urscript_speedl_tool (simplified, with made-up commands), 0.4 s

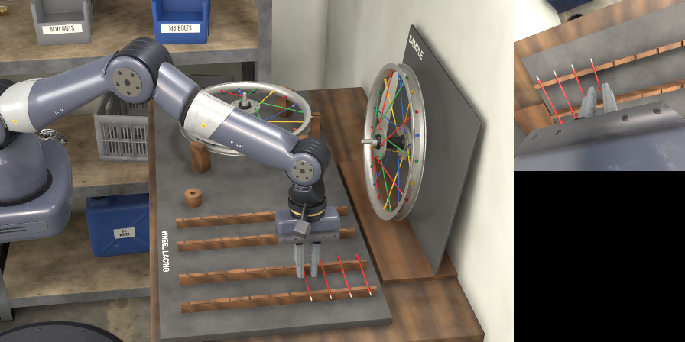R 91 970 1109, 2 99 -13, -99 0 -12, 14. Base. Camera 1036, 0 56 83, 100 0 0

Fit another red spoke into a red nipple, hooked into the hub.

speedl(in_tool([-0.003, -0.001, 0.037, 0.03, 0.00, 0.00]), a=5)
rq_move(222)
set_base([0.000, 0.000, 0.000])
